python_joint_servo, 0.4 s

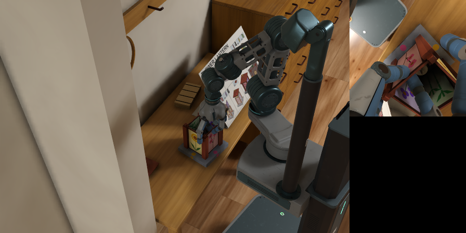R joints 24 -81 -16 143 0 53 57, 327 113 955, 0 0 -100, 100 0 0, 0, tips 0 -9 157, 79 0 157, 0 9 158, -79 0 157. Torso joints 586. Base. Camera -423 1075 2224, 51 -51 -70, -74 -67 -6
arm.servo_j([0.411, -1.416, -0.281, 2.494, 0.003, 0.927, 1.003])
arm.gripper.move(0.000)
arm.move_thumb(0.000, -0.009, 0.157)
arm.move_index(0.079, 0.000, 0.157)
arm.move_middle(0.000, 0.009, 0.158)
arm.move_ring(-0.079, 0.000, 0.157)
torso.move(0.586)
base.move(0.000, 0.000, 0.000)

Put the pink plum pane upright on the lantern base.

arm.servo_j([0.409, -1.412, -0.267, 2.511, 0.003, 0.894, 1.002])
arm.move_middle(0.000, 0.009, 0.157)
arm.move_ring(-0.080, 0.000, 0.157)
